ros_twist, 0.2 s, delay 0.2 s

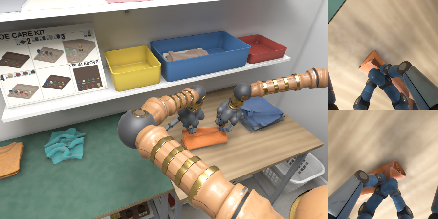R 779 -85 106, 27 5 -96, -96 0 -27, 3, tips 0 -4 174, 139 0 161, -1 19 179, 22 0 137. L 815 102 119, 27 -5 -96, 96 0 27, 0, tips 0 3 174, 139 0 161, -1 -16 178, 22 0 137. Base. Camera 79 498 920, 73 -26 -64, -33 -94 1

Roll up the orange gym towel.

right_twist: {linear: {x: 0.042, y: 0.002, z: -0.037}, angular: {x: -0.01, y: -0.06, z: 0.01}}
right_gripper: {position: 0.000}
right_thumb: {thumb_x: 0.000, thumb_y: 0.000, thumb_z: 0.000}
right_index: {index_x: 0.000, index_y: 0.000, index_z: 0.000}
right_middle: {middle_x: 0.000, middle_y: 0.000, middle_z: 0.000}
right_ring: {ring_x: 0.000, ring_y: 0.000, ring_z: 0.000}
left_twist: {linear: {x: 0.045, y: 0.003, z: -0.047}, angular: {x: 0.03, y: -0.09, z: 0.00}}
left_gripper: {position: 0.000}
left_thumb: {thumb_x: 0.000, thumb_y: 0.000, thumb_z: 0.000}
left_index: {index_x: 0.000, index_y: 0.000, index_z: 0.000}
left_middle: {middle_x: 0.000, middle_y: 0.000, middle_z: 0.000}
left_ring: {ring_x: 0.000, ring_y: 0.000, ring_z: 0.000}
cmd_vel: {linear: {x: 0.000, y: 0.000}, angular: {z: 0.00}}
